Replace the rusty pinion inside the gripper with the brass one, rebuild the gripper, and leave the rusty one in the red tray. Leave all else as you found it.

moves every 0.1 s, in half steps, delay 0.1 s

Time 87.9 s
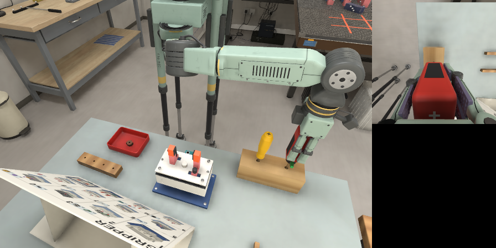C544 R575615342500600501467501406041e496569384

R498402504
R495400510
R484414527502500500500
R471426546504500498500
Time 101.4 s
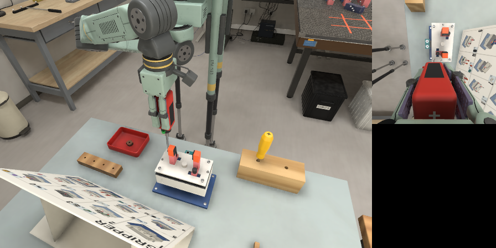C544 R484594353501600499467499406041e426565415

hold
hold
hold
hold
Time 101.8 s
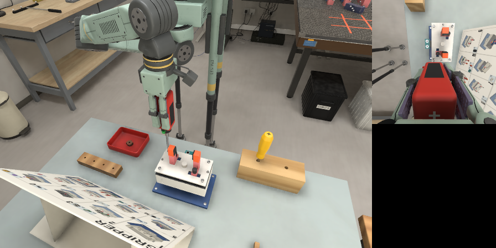C544 R484594353500600499467499406041e426565415

hold
hold
hold
hold
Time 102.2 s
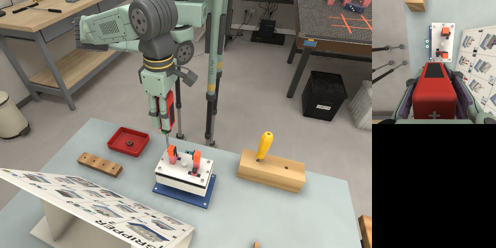C544 R484594353500600499468499405041e426565415

hold
hold
hold
hold
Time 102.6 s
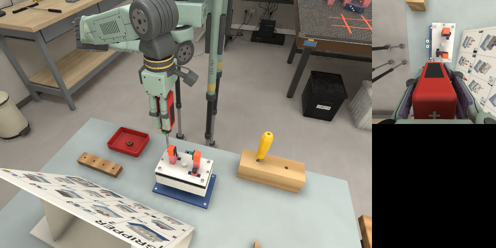C544 R484594353500600499469499405041e426565415

hold
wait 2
R498508498502502498500
R498502498502500498500
R498492498
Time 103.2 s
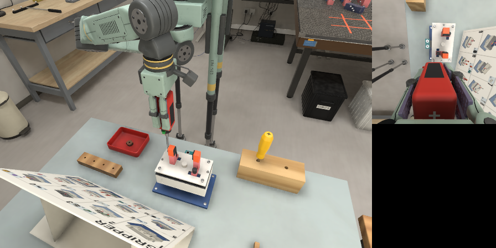C544 R484594353501600499469499405041e426565415

R498482498500500500500
R496478494
R491476485498502502500
R483488463500504500500
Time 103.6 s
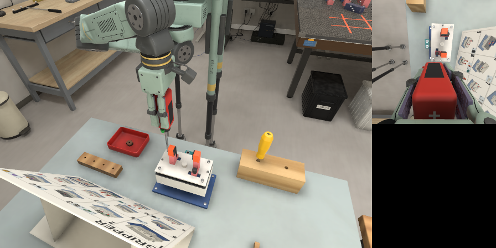C544 R483591352501600499469499405041e427564415

R474494440500504500500
R476498434
R484502443
R493504461
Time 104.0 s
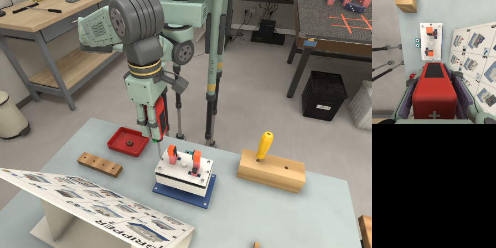C544 R479591341501600500467500406041e431564411

R497504482
hold
R500498500
hold
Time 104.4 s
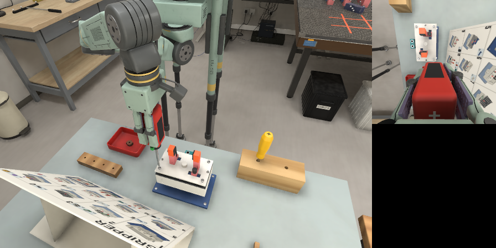C544 R478592337501600499467499406041e433565408

hold
R500502500
R500506500
R500512500
R500514500
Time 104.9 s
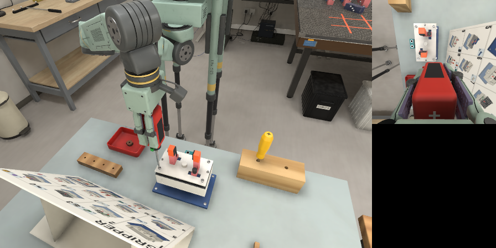C544 R478593337501600499467499406041e433565408

R500512500
R500514500
hold
hold
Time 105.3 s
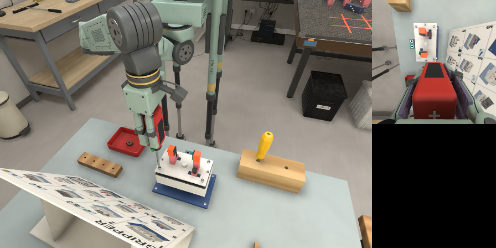C544 R479593337501600499467499406041e432565408

hold
hold
R498514498
hold
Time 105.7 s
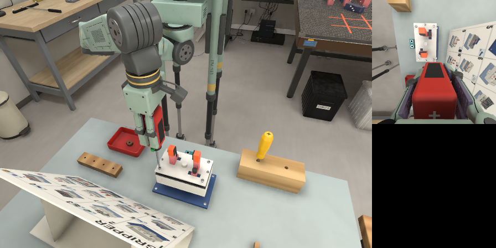C544 R479593337501600499467499406041e432566408

R498514498
R500514498
hold
R500516498
